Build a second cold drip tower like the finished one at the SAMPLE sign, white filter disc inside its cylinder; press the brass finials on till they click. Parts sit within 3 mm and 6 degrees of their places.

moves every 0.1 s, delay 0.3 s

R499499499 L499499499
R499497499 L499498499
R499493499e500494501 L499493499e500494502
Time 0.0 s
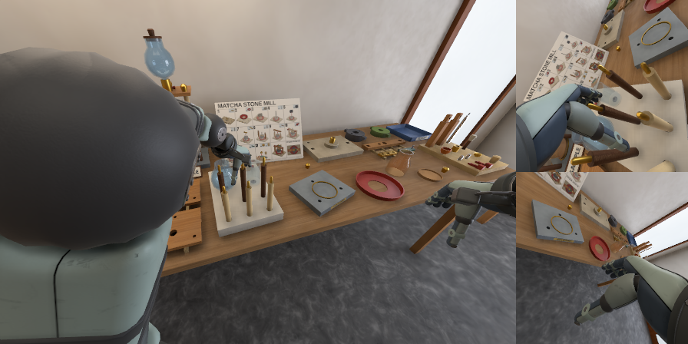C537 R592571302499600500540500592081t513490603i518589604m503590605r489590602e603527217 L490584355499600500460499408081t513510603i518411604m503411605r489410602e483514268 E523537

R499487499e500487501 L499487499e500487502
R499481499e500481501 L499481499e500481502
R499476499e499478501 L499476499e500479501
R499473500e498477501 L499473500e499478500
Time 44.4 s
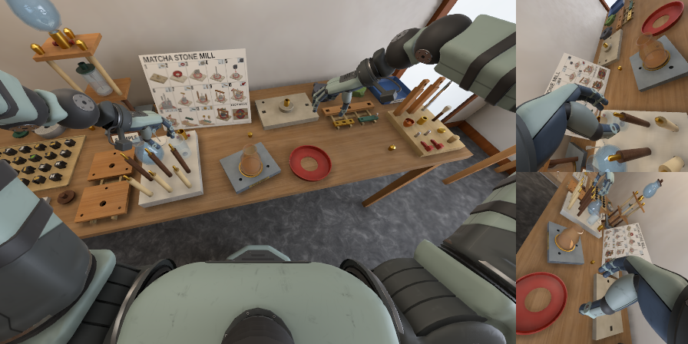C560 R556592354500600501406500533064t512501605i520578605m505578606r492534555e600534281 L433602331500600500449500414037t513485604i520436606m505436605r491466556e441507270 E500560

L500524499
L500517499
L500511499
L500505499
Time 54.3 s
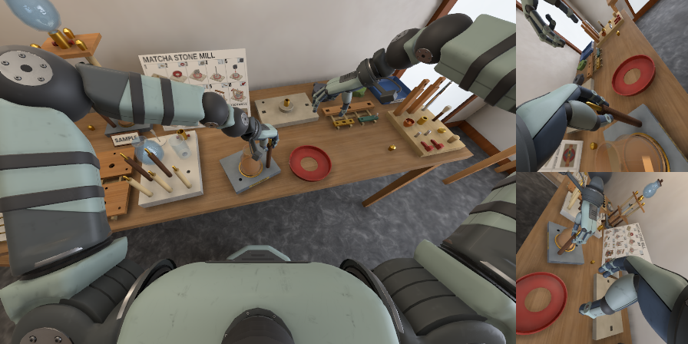C561 R556592354500600501406500534064t512501605i520578605m505578606r492534555e600534281 L511619338505600502422505438011t511467604i518442606m504444606r491466556e433536298 E500560

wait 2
Lt500498500i500503500m500501500
L499499499t500501500i500501500m500501500
Li500499500m500499500
hold
Lt500500499i500498500m500498500
L499498499t500501500m500498500
L499492499t500506500i499495500m500495500
L499484499t501513500i500494499m501492499
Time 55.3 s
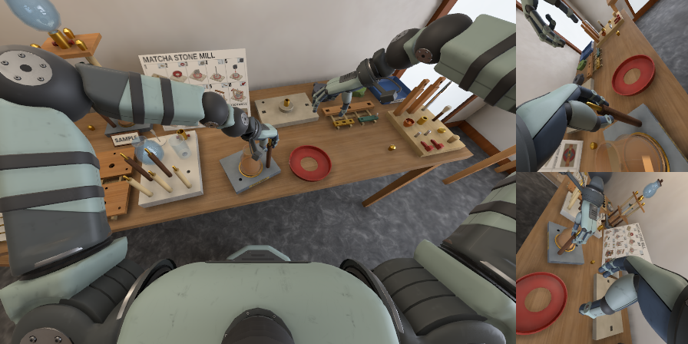C561 R556592354500600501406500534064t512501605i520578605m505578606r492534555e600534281 L511619338504600502422505438014t511468604i518440606m504443606r491466556e433536298 E500560

L499477498t501516500i501492499m501490499
L499472498t501514500i502494499
L499470498i502497500m501496500
L497471499500499500500i501500500m501500500
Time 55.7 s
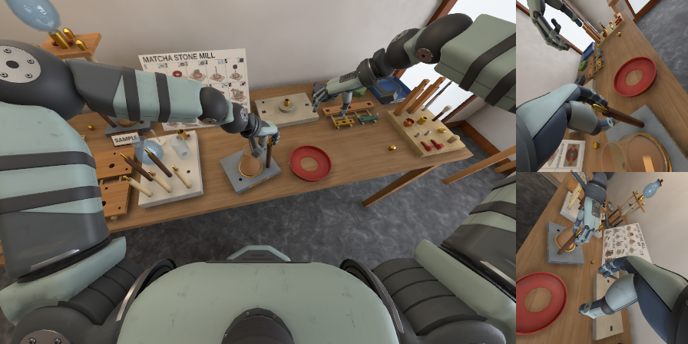C561 R556592354500600501406500534064t512501605i520578605m505578606r492534555e600534281 L511615338504600502422505438027t512476604i518435606m504437605r491466556e432534297 E500560

L488474498500496500500i500502500m501502500e489491489
L476477496500493500500i500503500m500503500
L462482494499491500500i500503500m500502500
L452486493499490500500
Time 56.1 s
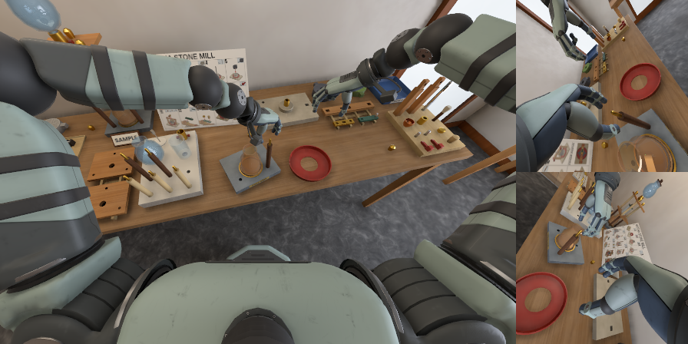C561 R556592354500600501406500534064t512501605i520578605m505578606r492534555e600534281 L509602338504600503423505436042t512487604i520431605m505432605r491466556e429527291 E500560

L447491493499490500500
L447495493499490501500
L446498493499489501500
L446499493499489501500e464511475
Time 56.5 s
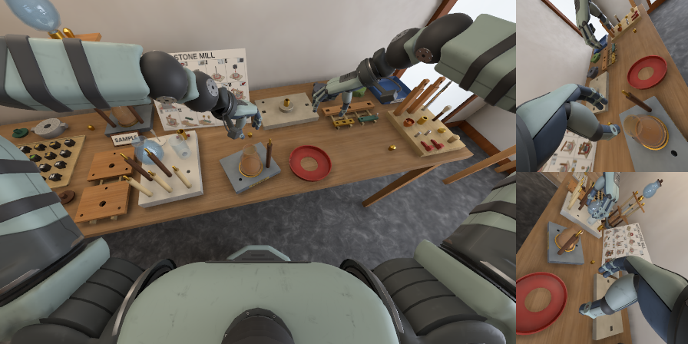C561 R556592354500600501406500533064t512501605i520578605m505578606r492534555e600534281 L493596336504600502432504427040t512487604i520434605m505434605r491466556e420524284 E500560

L446500492499489501500
L446501492499489501500
L447502493499488501500
L447502493499488501500
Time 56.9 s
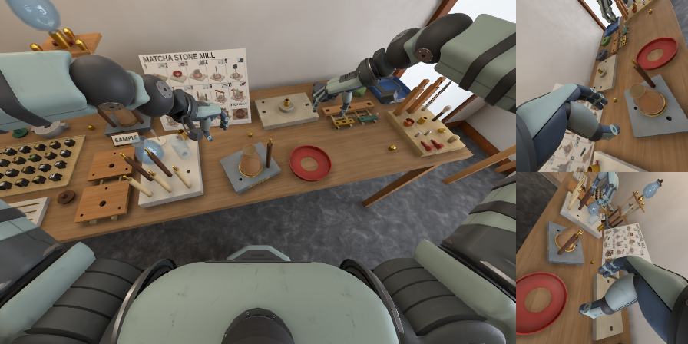C561 R556592354500600501406500533064t512501605i520578605m505578606r492534555e600534281 L470595334503600502445503417040t512487604i520434605m505434605r491466556e404527272 E500560

L447502492499487501500e475523476
L448502492499488501500e475531480
L449503492500489501500e477537482
L451503493500490501500e481537484
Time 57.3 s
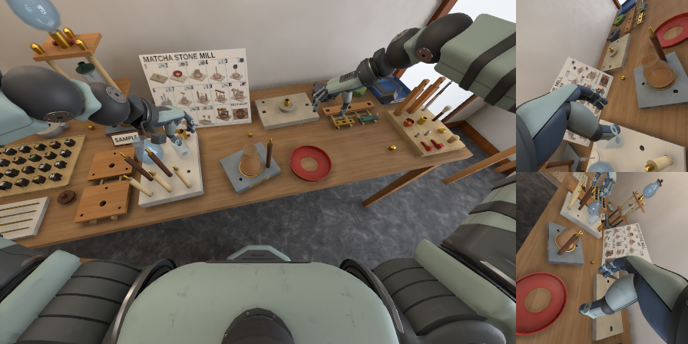C561 R556592354500600501406500534064t512501605i520578605m505578606r492534555e601534281 L444596331502600501463501407040t512487604i520434605m505434605r491466556e388537257 E500560

L458504494499492501500e487531489
L467505494499494501500e492523491
L477504496500496501500
L486502497500498501500
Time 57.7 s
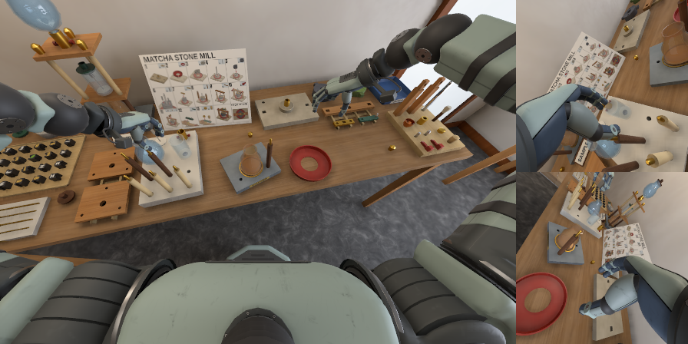C560 R557592354500600501406500534064t512501605i520578605m505578606r492534555e601534281 L424598328501600500476500403040t512487604i520434605m505434605r491466556e380553250 E500560

L494501498
hold
hold
hold
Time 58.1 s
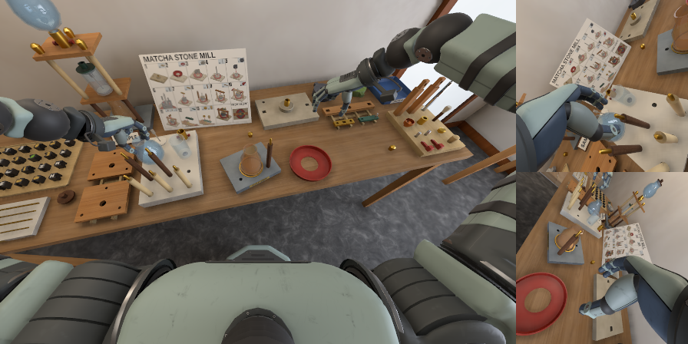C561 R557592354500600501406500534064t512501605i520578605m505578606r492534555e601534281 L417599327500600500480500402040t512487604i520434605m505434605r491466556e378557247 E500560

L500499499
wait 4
L501499499
hold
L501499499
hold
hold
L501506498500499501500t500499500i500501500m500501500
L502514497t501494500i500503500m500503500r500500499
L501522497t500499500i500501500m500501500
L500526499501500500500t500495500i500503500m500502500
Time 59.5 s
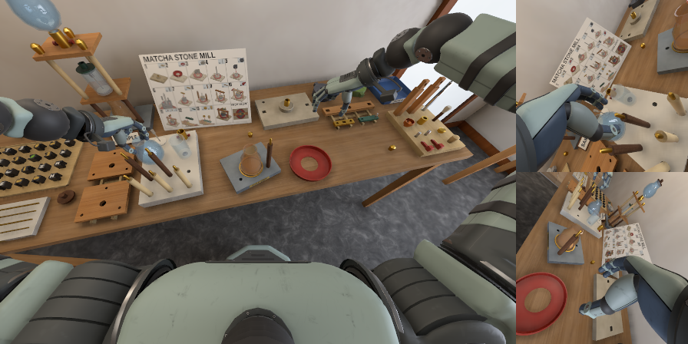C561 R556592354500600501406500534064t512501605i520578605m505578606r492534555e601534281 L416599327500600500480500402040t512487604i520434605m505434605r491466556e378558247 E500560

L500526499t500502500i500500499m500499500
L500523499i500499500r500500501
L501517499i500499500m500499500
L501511499t500501500
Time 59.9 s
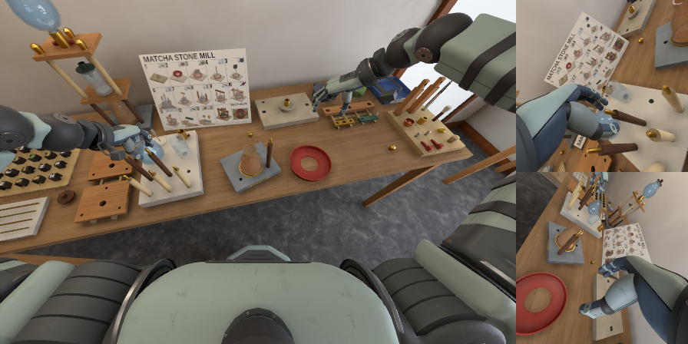C561 R556592354500600501406500534064t512501605i520578605m505578606r492534555e601534281 L417607327499600500481500402035t513484604i520436606m505436605r491466555e377561246 E500560

hold
L500501499
L500499499
hold
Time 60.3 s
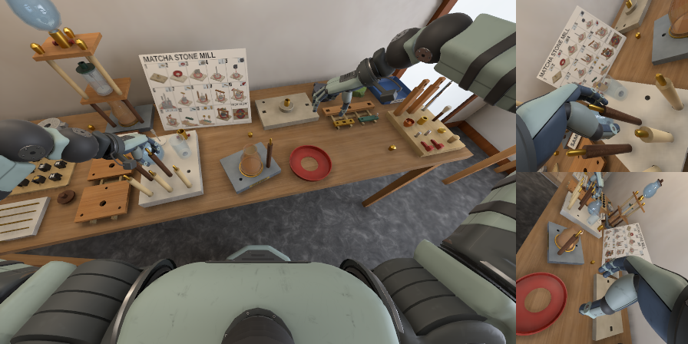C561 R556592354500600501406500534064t512501605i520578605m505578606r492534555e601534281 L417615327499600500481500402037t513486604i520436605m505435605r491466556e377565246 E500560

Lt501494500i498503500m498503500
Lt500495501i498502501m498502501
Lt500494501i499502501m498502501
Lt500494500i500503500m499503500
Lt500493500i500504500m500503500
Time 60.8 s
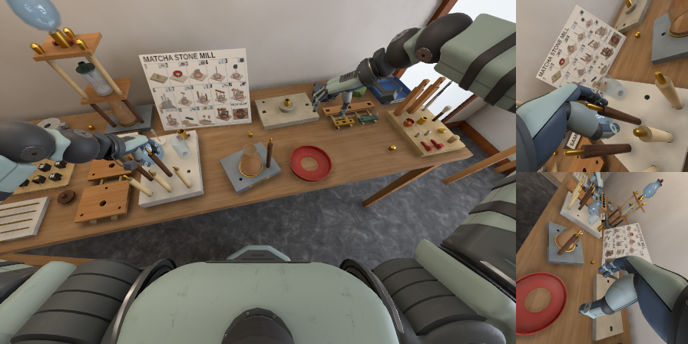C561 R556592354500600501406500534064t512501605i520578605m505578606r492534555e601534281 L417616327499600500481500402034t513483604i519437605m504437605r491466556e377565246 E500560

Lt501492500i500504500m500504500
Lt501493499i500504500m500503500
Lt501492499i499504499m500504500
Lt501492498m500504499
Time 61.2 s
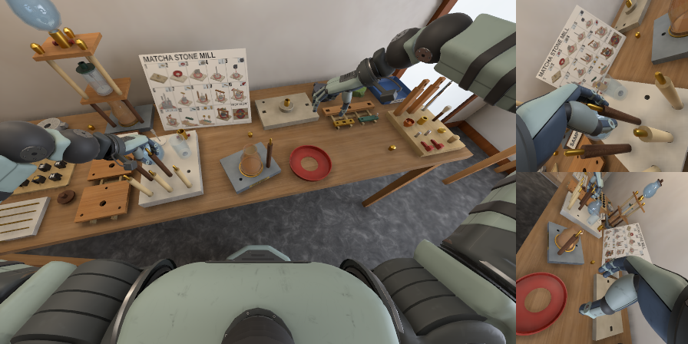C561 R556592354500600501406500534064t512501605i520578605m505578606r492534555e601534281 L417616327499600500481500402022t513475605i518441606m503440606r491466556e377565246 E500560

Lt501492498i499504499
Lt500490498i500505499
Lt500490497
Lt499490497
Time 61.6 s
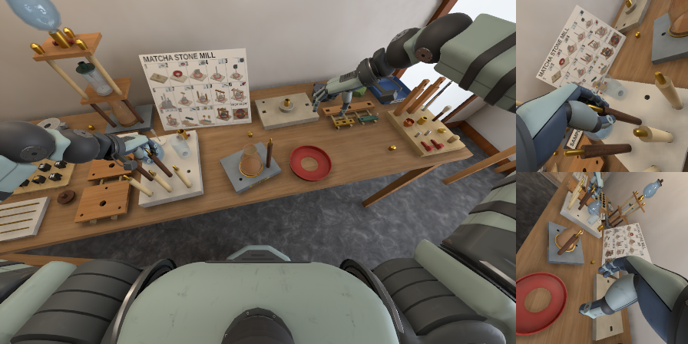C561 R556592354500600501406500534064t512501605i520578605m505578606r492534555e601534281 L417616327499600500481500402013t514469604i517442606m503445605r491466556e377565246 E500560

L501498499t499490497i500505499m501502500
L501492499
L500485499
L501479498
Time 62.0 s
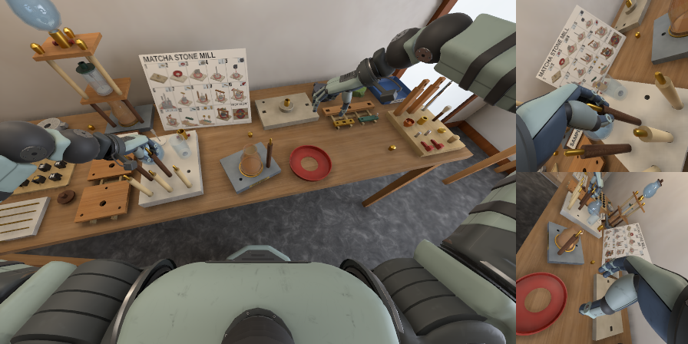C561 R556592354500600501406500534064t512501605i520578605m505578606r492534555e601534281 L417616327499600500481500402011t512467604i518442606m503444605r491466556e377565246 E500560

L504475499500501500500
L513472503500503500500
L524473508500504500500
L535476513500505500500
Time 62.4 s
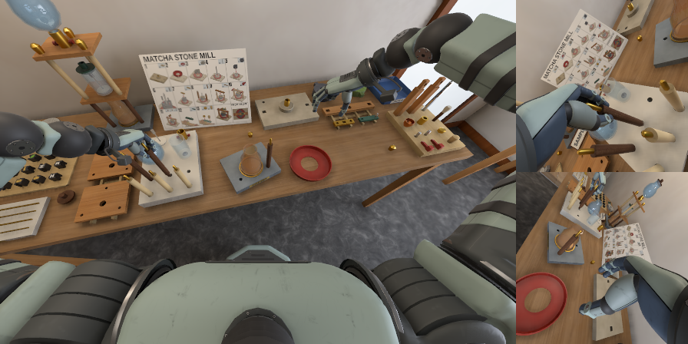C561 R557592354500600501406500534064t512501605i520578605m505578606r492534555e601534281 L417609327499600500481500402011t511466604i518442606m504444606r491466556e377563246 E500560

L543480517501505500500
L547485519501505500500
L548489520501506499500e526472534
L547493520501506499500e527479535
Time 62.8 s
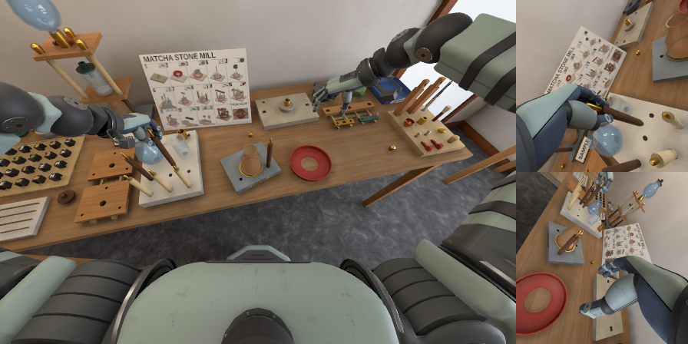C561 R556592354500600501406500534064t512501605i520578605m505578606r492534555e601534281 L431598332499600501474501403011t511466604i518442606m504444606r491466556e383546255 E500560

L547497520501506499500
L547500519501506500500
L548504518501506500500
L548507517502506499500
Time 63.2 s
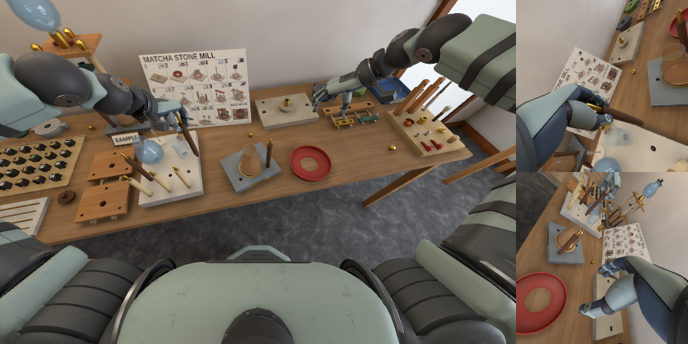C561 R556592354500600501406500534064t512501605i520578605m505578606r492534555e601534281 L451595341500600501465501406011t511466604i518442606m504444606r491466556e395536269 E500560

L547511514501506499500
L544516510501507500500
L540519507501506500500e527509526
L532521503501505499500
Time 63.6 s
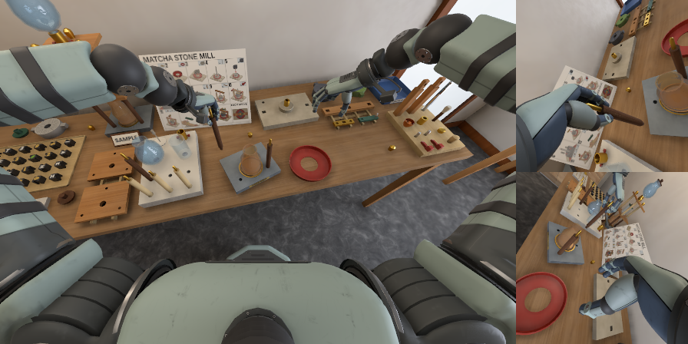C561 R556593354500600501406500534064t512501605i520578605m505578606r492534555e601534281 L472599349500600502457502410011t511466604i518442606m504444606r491466556e409532282 E500560

L522520500501505499500
L511517499
L502513498
L499507498
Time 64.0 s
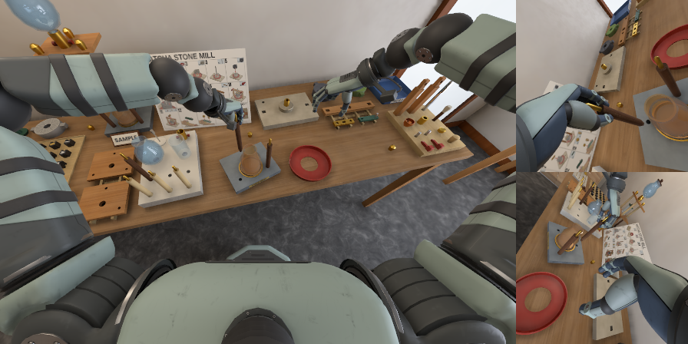C561 R556592354500600501406500534064t512501605i520578605m505578606r492534555e600534281 L486608351501600503449503414011t511466604i518442606m504444606r491466556e418535291 E500560

hold
hold
hold
hold
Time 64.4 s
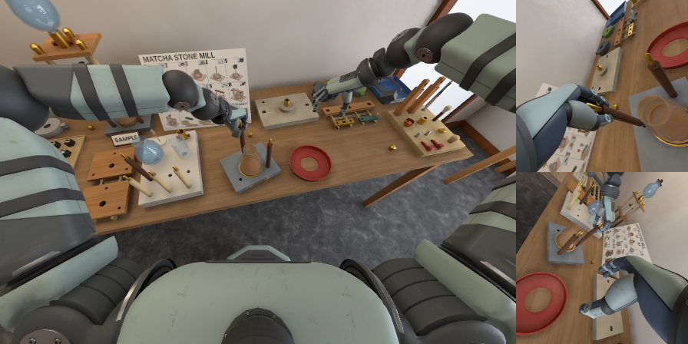C561 R556592354500600501406500533064t512501605i520578605m505578606r492534555e601534281 L487611351501600503449504414011t511466604i518442606m504444606r491466556e419537293 E500560

hold
L498499499
hold
hold
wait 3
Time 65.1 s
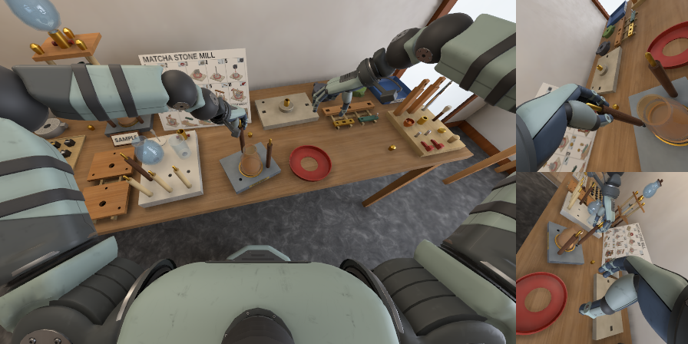C561 R556592354500600501406500534064t512501605i520578605m505578606r492534555e601534281 L487611351501600503449504414011t511466604i518442606m504444606r491466556e419537293 E500560

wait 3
L500502498501501501500
L500505498
L500506498
L500505498
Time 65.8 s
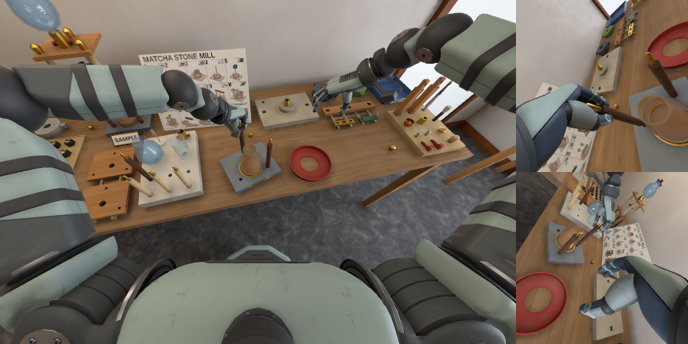C561 R556592354500600501406500534064t512501605i520578605m505578606r492534555e600534281 L487611351501600503449504414011t511466604i518442606m504444606r491466556e419537293 E500560

L499505499
L499505499
L499505499
L500504499
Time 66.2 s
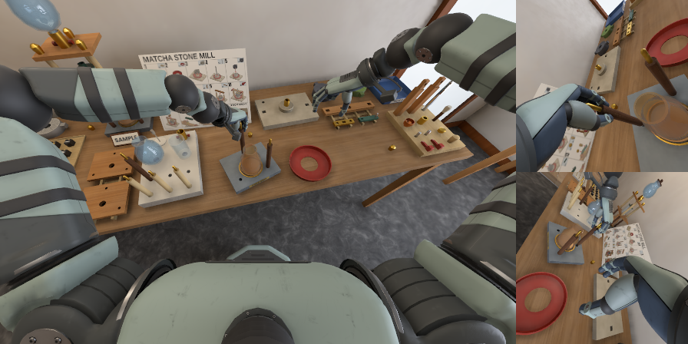C561 R556592354500600501406500534064t512501605i520578605m505578606r492534555e600534281 L487614351501600504448504415011t511466604i518442606m504444606r491466556e419538293 E500560

L500502499
hold
hold
L499503498
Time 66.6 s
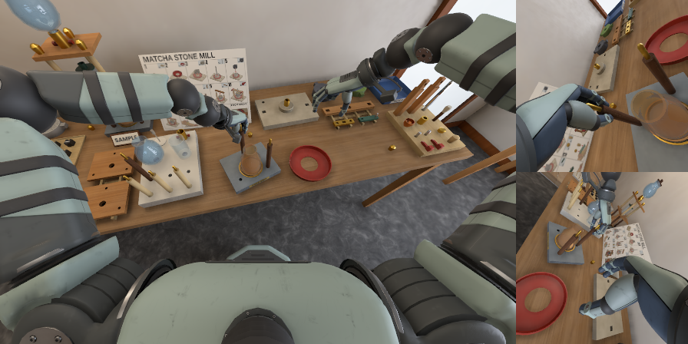C561 R556592354500600501406500534064t512501605i520578605m505578606r492534555e601534281 L487616351500600504448504415011t511466604i518442606m504444606r491466556e419539294 E500560

L499506498
L499507499
L500505500
hold
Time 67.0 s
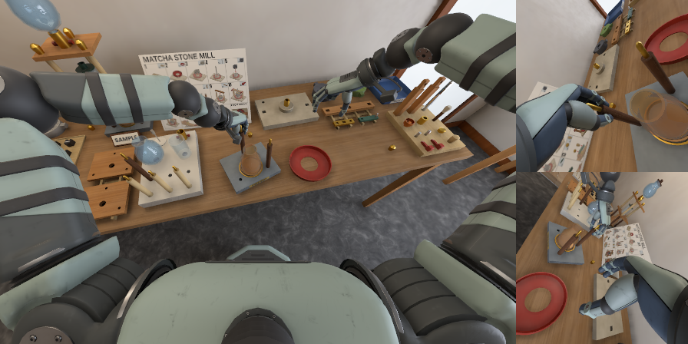C561 R556592354500600501406500534064t512501605i520578605m505578606r492534555e600534281 L487617350500600504448504415011t511466604i518442606m504444606r491466556e419539294 E500560

L499501498
hold
hold
hold
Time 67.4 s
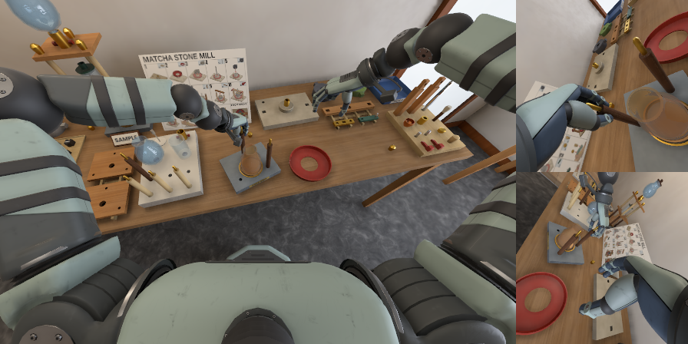C561 R556592354500600501406500534064t512501605i520578605m505578606r492534555e600534281 L487619351501600504448504415011t511466604i518442606m504444606r491466556e419540295 E500560

L499500499t500498500i500503500m500501500
Lt500501500i500501500m500501500
Li500499500m500499500
L499500499
Lt500500499i500498500m500498500
L500498499t500501500m500498500
L500492499t500506500i499495500m500495500
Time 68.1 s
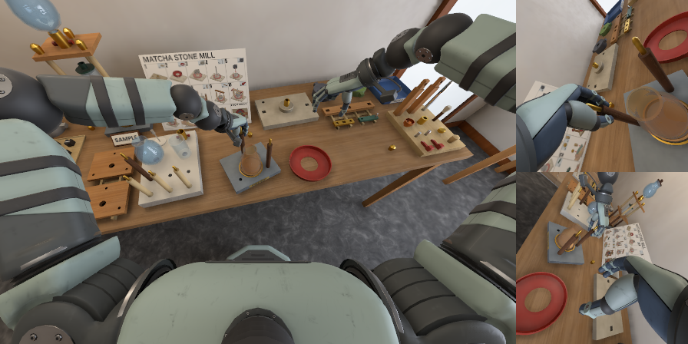C561 R556592354500600501406500534064t512501605i520578605m505578606r492534555e600534281 L487619350501600504448504415014t511468605i519440606m504443606r491466556e419540295 E500560

L500484499t501512500i500493499m501493499
L500477499t501516500i501491499m501491499
L500473498t501514500m501492499
L499470498t501509500i501497500m501496500
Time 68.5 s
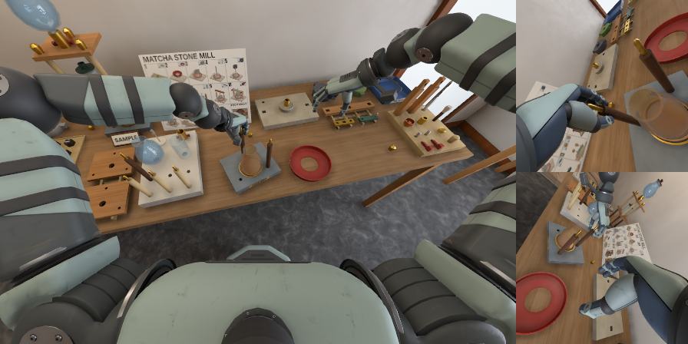C561 R556592354500600501406500533064t512501605i520578605m505578606r492534555e601534281 L487617350500600504448504415020t511471604i518437606m504439606r491466556e419540295 E500560

L497471498i501500500m501499500
L490474496500498500500i501502500m500502500e492492490
L480477493500497500500i500503500m500503500
L467482489500496500500i500503500
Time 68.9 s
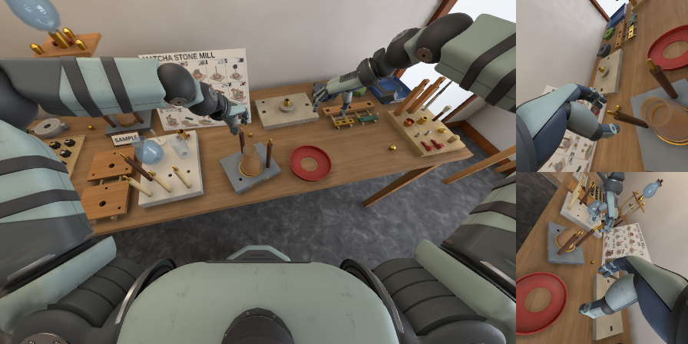C561 R556592354500600501406500534064t512501605i520578605m505578606r492534555e600534281 L487606350501600504448504415043t512486604i519430605m505431605r491466556e419534291 E500560

L457487485499495500500
L451491483499495500500i500502500
L449495483499495500500i500501500
L449498483499494500500
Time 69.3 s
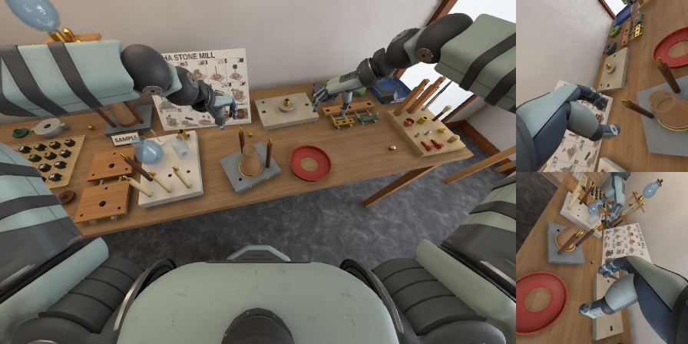C561 R556592354500600501406500534064t512501605i520578605m505578606r492534555e600534281 L477597347500600504452504412041t513487604i520433605m505434605r491466556e412531284 E500560

L450500483499494500500e467518472
L451501483499494500500e469522472
L450502483499494501500
L450502483499494501500
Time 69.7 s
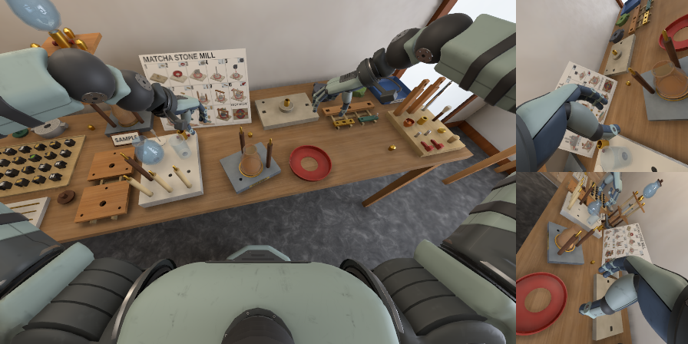C561 R556592354500600501406500534064t512501605i520578605m505578606r492534555e601534281 L453595340500600503461503408040t513487604i520434605m505434605r491466556e394536268 E500560

L451502483499494500500
L451502483499494500500
L451502483499494500500
L452502483499494501500
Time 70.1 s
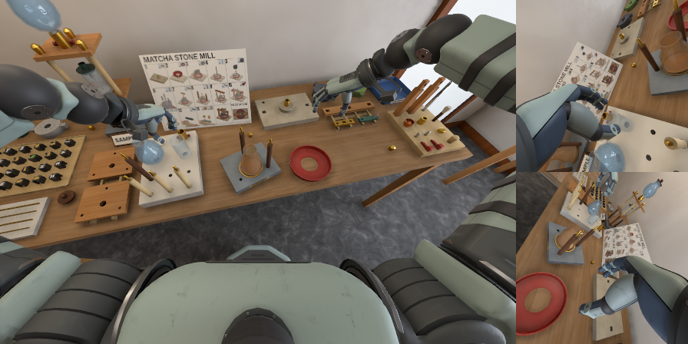C561 R556592354500600501406500533064t512501605i520578605m505578606r492534555e601534281 L434596333500600502468502405040t513487604i520434605m505434605r491466556e385544258 E500560

L455503484499495501500
L462503487500496501500
L470502489500497501500
L479501492
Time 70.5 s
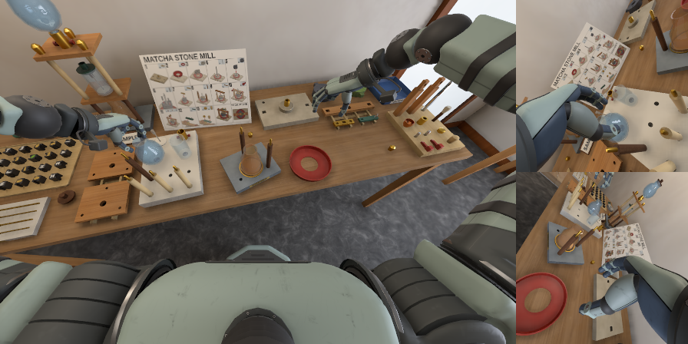C560 R557592354500600501406500534064t512501605i520578605m505578606r492534555e601534281 L410598326500600501477501403040t513487604i520434605m505434605r491466556e377562244 E500560

L487501494500499500500
L494501497
hold
L500499499
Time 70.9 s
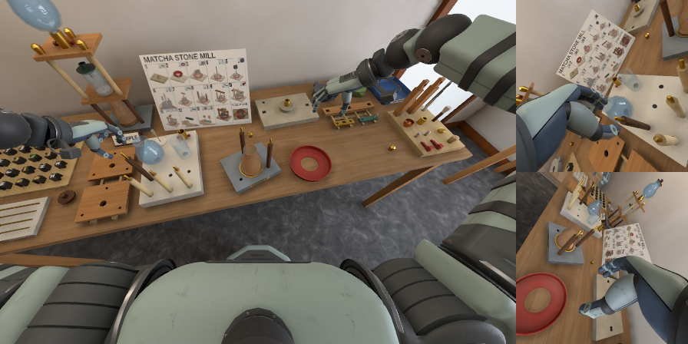C560 R557592354500600501406500534064t512501605i520578605m505578606r492534555e601534281 L400599322500600501480501402040t513487604i520434605m505434605r491466556e376569241 E500560

hold
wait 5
L503499499
hold
hold
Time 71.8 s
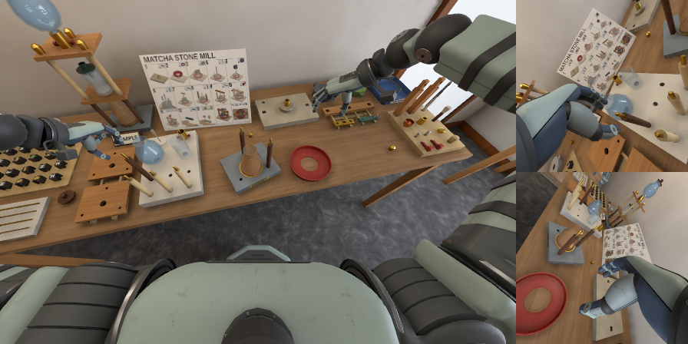C561 R556592354500600501406500534064t512501605i520578605m505578606r492534555e601534281 L399599322499600501480501402040t513487604i520434605m505434605r491466556e376570241 E500560

hold
L501506498499499500500t500498500i500501500m500501500
L502515498t500494499i500503499m500503499r500500499
L502522498t500499500i500501500m500501500
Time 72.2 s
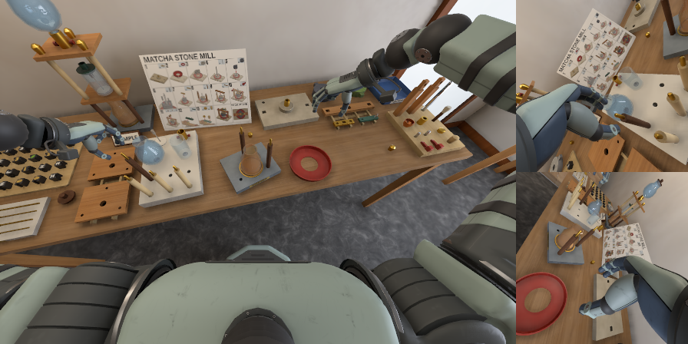C561 R556592354500600501406500534064t512501605i520578605m505578606r492534555e601534281 L400599322499600501480501402040t513487604i520434605m505434605r491466556e376569241 E500560

L501526499i500501500
L500526499500500501500e499509494
L500523498e499505493
L500517498
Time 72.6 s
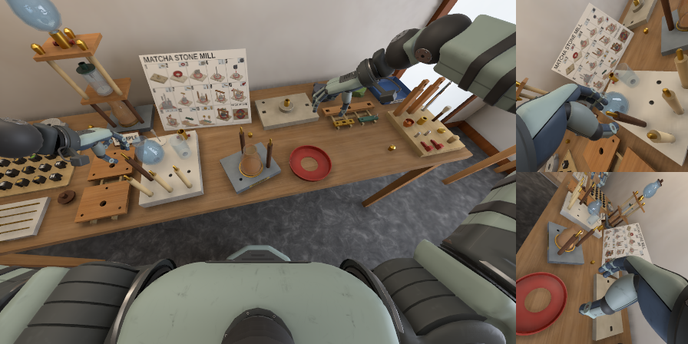C561 R556592354500600501406500534064t512501605i520578605m505578606r492534555e601534281 L400606322499600500481500402035t513484604i520436605m505436605r491466555e376572240 E500560

L500511499
hold
L501501499
hold
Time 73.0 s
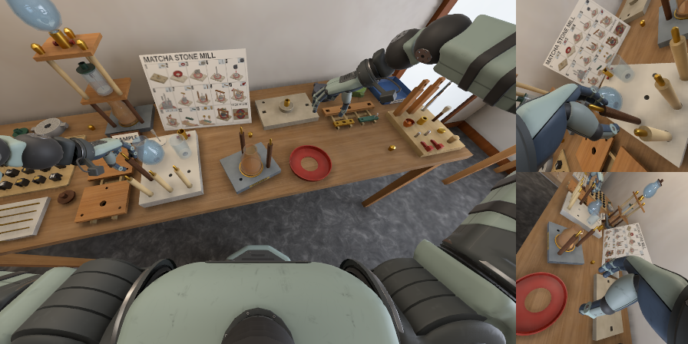C560 R557592354500600501406500534064t512501605i520578605m505578606r492534555e601534281 L400615322499600499481499402037t512485604i520436605m505436605r491466555e376576238 E500560

hold
Lt501494500i498502500m498503500
Lt500495501m498502501
Lt500494501m498502501
Lt500494500i500502500m499503500
Lt501492499i500502500m500503500
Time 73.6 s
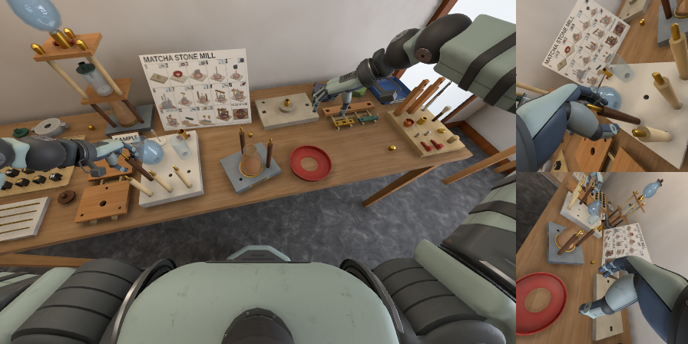C560 R556592354500600501406500534064t512501605i520578605m505578606r492534555e601534281 L400616322499600500481499402034t513483604i519437605m504437605r491466555e376577237 E500560

Lt501492499i500502500m500503500
Lt501493499i500502500m500503500
Lt501494500i500502501m500504500
Lt501494499i500502500
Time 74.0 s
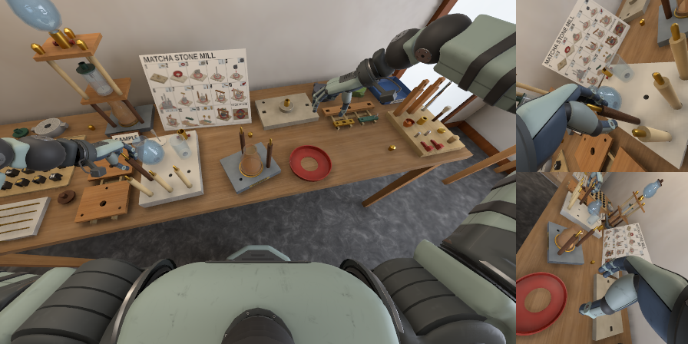C560 R556592354500600501406500534064t512501605i520578605m505578606r492534555e601534281 L400616322499600500481499402023t513475605i518439605m503440606r491466555e376577237 E500560

Lt501494499i500503500m500503499
Lt501493499i500504500
Lt500493498m501503499
L500498499t499492498m501504499
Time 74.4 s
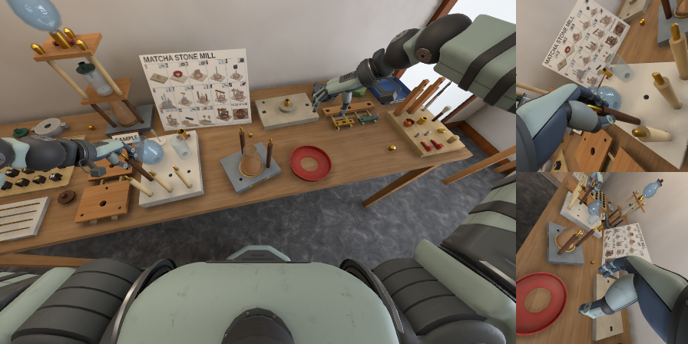C560 R557592354500600501406500534064t512501605i520578605m505578606r492534555e601534281 L400616322499600500481499402015t514469604i518441606m503443606r491466555e376577237 E500560

L500492499t499490497i499503499
L501485499
L502479499t499490497
L504475500500501500500
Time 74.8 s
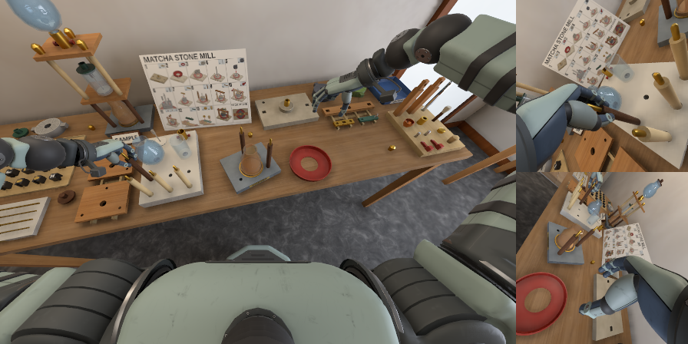C560 R557592354500600501406500534064t512501605i520578605m505578606r492534555e601534281 L400616322499600499481499402012t514467604i518442606m504444606r491466555e376576238 E500560

L513473504500504500500
L524474507500506500500
L536476509501508500500
L544479509501509499500
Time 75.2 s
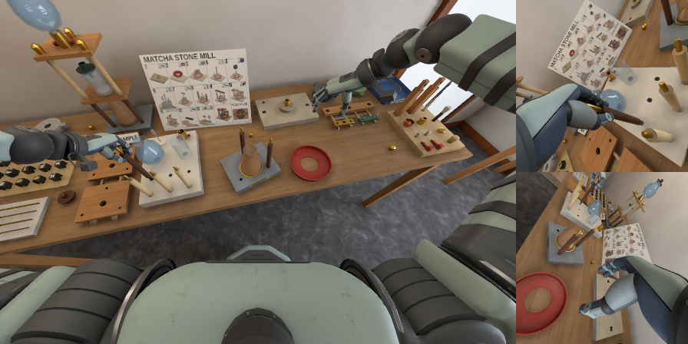C560 R557592354500600501406500534064t512501605i520578605m505578606r492534555e601534282 L401607323499600500480499402011t514466604i518441606m504443606r491466555e376571241 E500560

L549484507501509499500
L551489505501510499500
L552493502501510500500
L552496499500509500500
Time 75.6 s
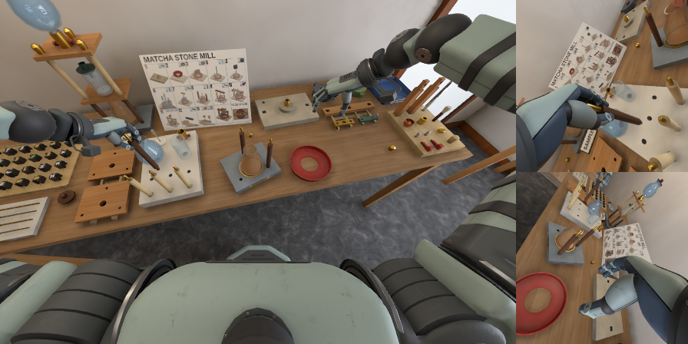C561 R556592354500600501406500534064t512501605i520578605m505578606r492534555e601534281 L417597327499600500468500405011t514466604i518441606m504443606r491466555e378558248 E500560

L552499497500509499500
L552501496501509499500
L551503495501508499500e518483526
L551505494501508499500e520484528
